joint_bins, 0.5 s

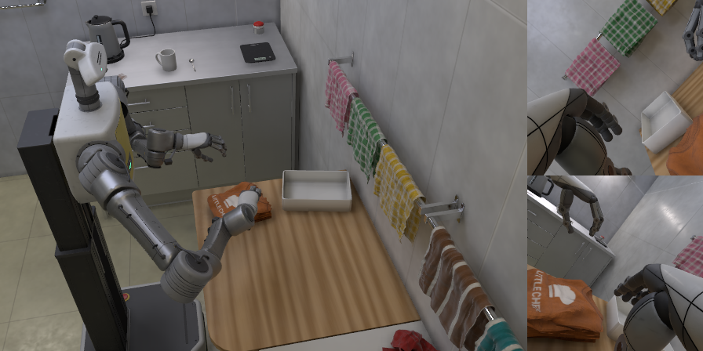R joints 44 66 -81 124 23 -7 34, 494 -93 165, 16 41 -90, 31 84 44, 104, tips 9 -10 133, 24 112 135, 6 113 135, -11 114 132. L joints -1 37 -59 144 -48 -82 54, 414 178 215, 56 15 -81, -83 13 -54, 45, tips 14 -20 134, 25 -81 135, 6 -81 135, -12 -82 131. Torso joints 819. Base. Camera 344 -1407 1400, 12 76 -63, 98 -18 -3

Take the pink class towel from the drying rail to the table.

127 128 129 129 127 128 128 255 128 128 128 128 128 128 128 128 128 128 128 128 128 128 128 128 127 128 128 110 128 128 128 128 128 128 128 128 128 128 128 128 128 136 128 128
